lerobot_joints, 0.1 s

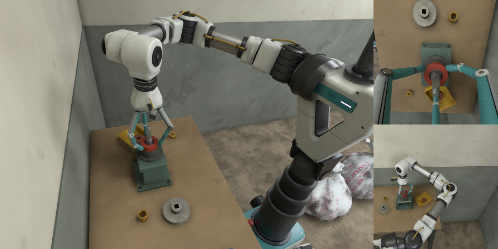R joints 107 51 -93 96 -83 95 -101, 538 -216 153, 0 0 -100, 82 -57 0, 51, tips 0 -31 199, 27 16 199, -28 17 199. Torso joints 292. Camera 665 283 648, -35 -69 -63, -91 41 6
{"j1.pos": 106.6, "j2.pos": 51.3, "j3.pos": -93.5, "j4.pos": 95.7, "j5.pos": -82.5, "j6.pos": 95.1, "j7.pos": -101.0, "grip.pos": 29, "thumb_x.pos": 0.0, "thumb_y.pos": -31.1, "thumb_z.pos": 198.7, "index_x.pos": 27.4, "index_y.pos": 16.4, "index_z.pos": 198.9, "middle_x.pos": -28.0, "middle_y.pos": 16.9, "middle_z.pos": 199.0, "t1.pos": 292.0}

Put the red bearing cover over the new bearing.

{"j1.pos": 106.7, "j2.pos": 51.4, "j3.pos": -94.2, "j4.pos": 95.7, "j5.pos": -82.5, "j6.pos": 94.5, "j7.pos": -101.2, "grip.pos": 21, "thumb_x.pos": 0.0, "thumb_y.pos": -15.2, "thumb_z.pos": 195.0, "index_x.pos": 9.4, "index_y.pos": 5.4, "index_z.pos": 194.0, "middle_x.pos": -8.0, "middle_y.pos": 1.9, "middle_z.pos": 193.0, "t1.pos": 292.6}
